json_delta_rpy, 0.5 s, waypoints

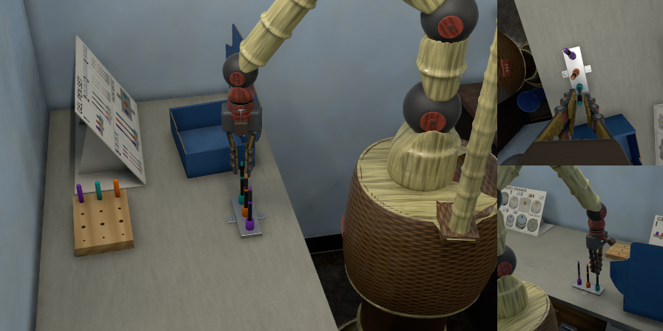R 467 -50 134, 0 0 -100, 100 8 0, 17. Base. Camera 367 1310 1193, 5 -79 -61, -100 -6 0

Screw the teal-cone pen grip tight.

{"arm": {"position": {"x": -0.3, "y": 0.2, "z": -0.6}, "rotation": {"roll": 0.3, "pitch": -0.3, "yaw": 8.9}, "grip": 0.05}}
